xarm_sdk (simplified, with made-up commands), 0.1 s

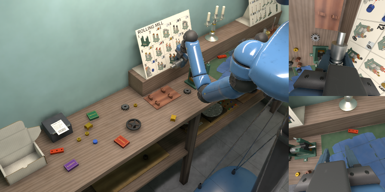R 508 -370 175, 68 0 -73, 1 -100 0, 50. L 613 13 201, 31 -7 -95, 95 2 31, 41. Base. Camera -368 1095 1224, 57 -47 -67, -63 -78 1
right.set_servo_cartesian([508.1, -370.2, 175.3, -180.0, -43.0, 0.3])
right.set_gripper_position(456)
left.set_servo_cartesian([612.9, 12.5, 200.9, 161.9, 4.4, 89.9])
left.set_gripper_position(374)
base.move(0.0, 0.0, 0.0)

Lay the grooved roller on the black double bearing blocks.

right.set_servo_cartesian([506.9, -370.5, 175.9, -180.0, -43.1, 0.3])
left.set_servo_cartesian([602.0, -39.7, 203.6, 164.2, 5.7, 90.1])
left.set_gripper_position(13)
base.move(0.0, -0.1, 0.0)
